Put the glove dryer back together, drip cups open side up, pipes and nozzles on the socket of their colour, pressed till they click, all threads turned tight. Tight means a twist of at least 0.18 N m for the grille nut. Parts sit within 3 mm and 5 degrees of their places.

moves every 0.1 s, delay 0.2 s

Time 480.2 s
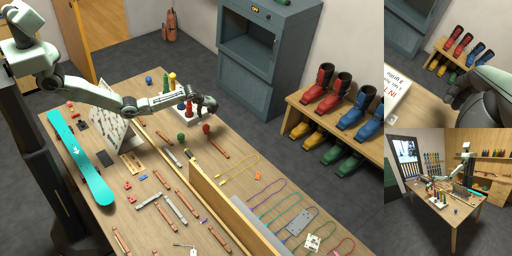C545 R519839605500600500589500547064t519515648i531598650m508597650r487548579e411787568

R500515500
hold
hold
hold
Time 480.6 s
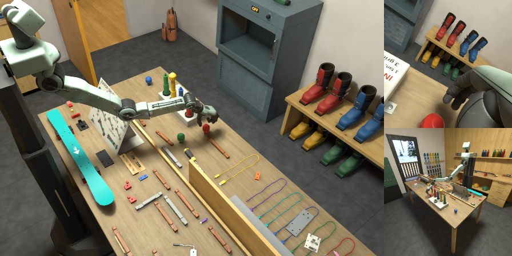C545 R519847604500600500590500543064t519515648i531598650m508597650r487548579e410788567

R499500501
hold
R500501500
R500506500
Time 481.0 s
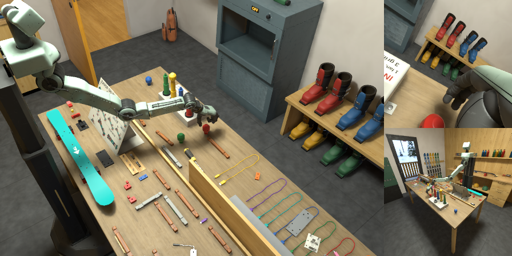C545 R519847605501600500590499543064t519515648i531598650m508597650r487548579e410788568

R500512501t500504500i500498500m500498500
R499518501t500507500i500495500m500495500
R499521501
R500519501500500500500t500504500i500495500m500495500
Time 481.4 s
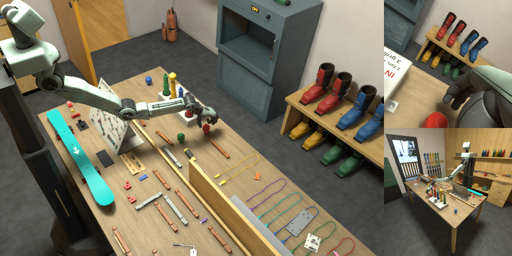C545 R519852605500600500590500543059t519518648i531596650m508595650r487548579e410788568

R500514500t500503500i500495500m500495500
R500508500t500503500m500495500
Rt500503500i500496500m500495500
Rt500503500i500496500m500495500
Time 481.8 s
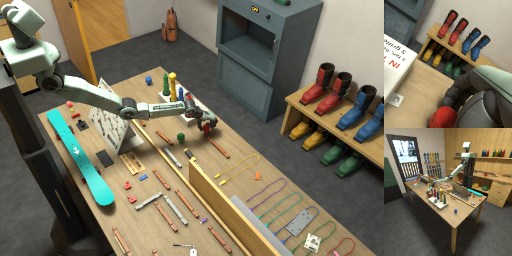C545 R519859605500600500590500543047t520523649i531590650m508589650r487548579e411786568

Rt500504500i500496500m500495500
Rt500504500i500496500m500495500
Rt500499500i500496500m500501500
Ri500496500m500501500
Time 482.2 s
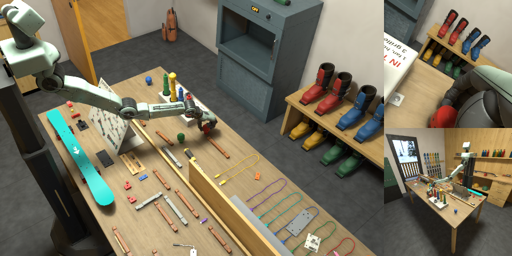C545 R519858605500600500590500543041t520525649i531585650m508584650r487548579e411786568

Rt500505499i499500500m500497499
Rt501512498i499498499m500494498r500501497
Rt501516497i499496499m500492498r500500496
Rt501514498m500493498
